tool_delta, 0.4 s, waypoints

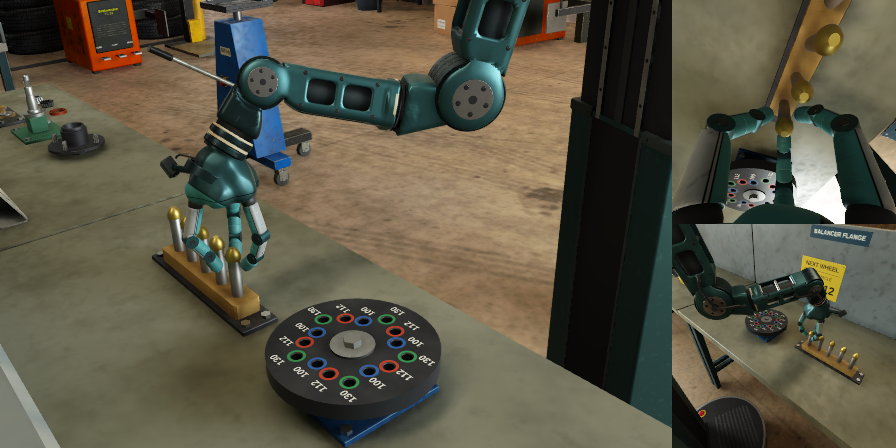R -167 454 842, 0 100 0, 87 0 50, 30, tips 0 -23 153, 20 12 152, -20 12 152. Base. Camera 547, -2 44 90, 100 5 0

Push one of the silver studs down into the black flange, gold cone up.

R500500509500500500501i500500501m500500501 B500500500
